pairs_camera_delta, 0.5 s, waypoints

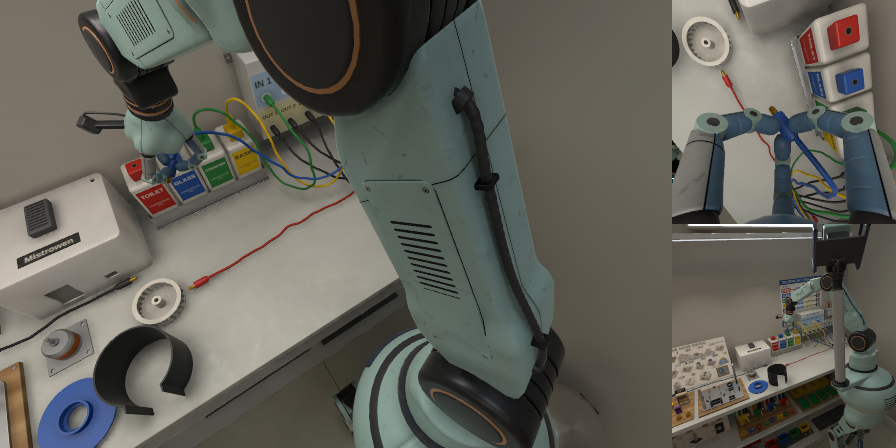R -302 -101 598, -24 46 86, 26 -82 51, 13, tips 0 -13 132, 14 6 132, -13 6 132. Base. Head -32 58. Camera 695, 0 -53 -85

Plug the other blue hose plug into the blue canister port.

position x=-53 y=-81 z=+38 rotation rx=+27.4 ry=+8.7 rz=-10.9 grip=-13 thumb thumb_x=+0 thumb_y=+1 thumb_z=+0 index index_x=-12 index_y=-3 index_z=-9 middle middle_x=+12 middle_y=-2 middle_z=-8 | base forward=+0 left=+0 turn_left=+0.0
